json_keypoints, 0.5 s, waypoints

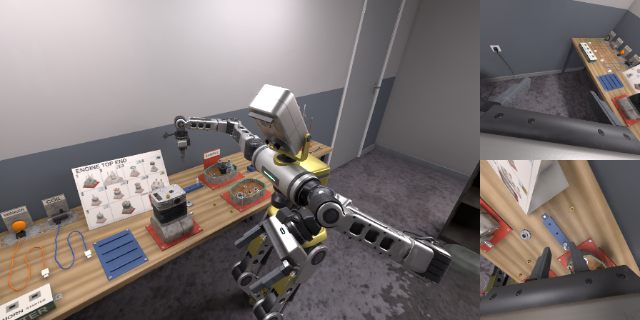R 290 -592 214, 0 1 -100, -19 -98 -1, 35. L 404 347 422, 80 -17 -58, -21 -98 0, 110. Base. Camera 618 680 893, -42 -77 -47, -89 46 4
{"right": {"points": [289.2, -592.7, 334.4, 294.9, -565.0, 214.6, 284.3, -619.0, 214.3]}, "left": {"points": [307.8, 367.6, 490.6, 390.3, 283.4, 421.9, 417.2, 410.6, 421.3]}, "base": [0.0, 0.0, 0.000]}

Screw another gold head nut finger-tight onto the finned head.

{"right": {"points": [304.3, -650.3, 310.3, 308.9, -622.0, 190.5, 300.9, -676.5, 190.0]}, "left": {"points": [308.0, 367.7, 490.5, 390.4, 283.4, 421.8, 417.4, 410.6, 421.2]}, "base": [-0.3, 0.0, 0.000]}
